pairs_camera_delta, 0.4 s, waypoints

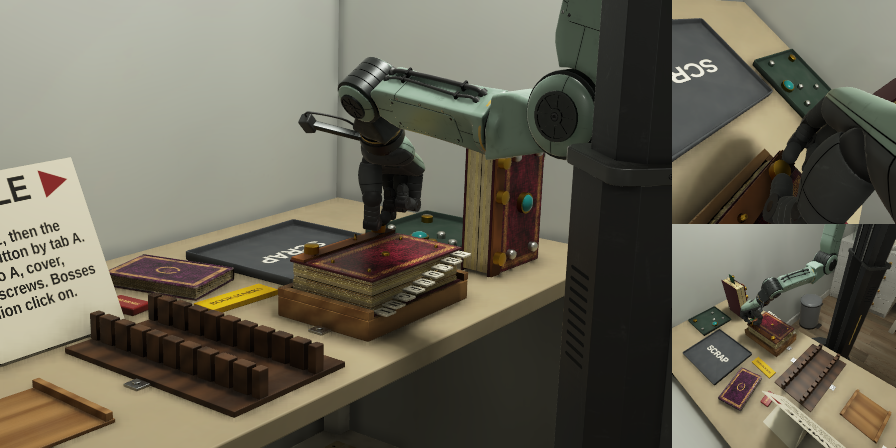R 70 8 1701, -3 96 26, 39 -23 89, 6, tips 23 37 128, 24 73 130, 8 52 82, -13 49 73. Base. Camera 535, 1 -97 -26

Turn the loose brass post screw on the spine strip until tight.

position x=-2 y=+4 z=-1 rotation rx=-1.2 ry=+35.8 rz=+8.8 grip=-3 thumb thumb_x=+2 thumb_y=+2 thumb_z=+0 index index_x=+0 index_y=-2 index_z=+0 middle middle_x=+0 middle_y=+0 middle_z=+0 ring ring_x=+0 ring_y=+0 ring_z=-1 | base forward=+0 left=+0 turn_left=+0.0
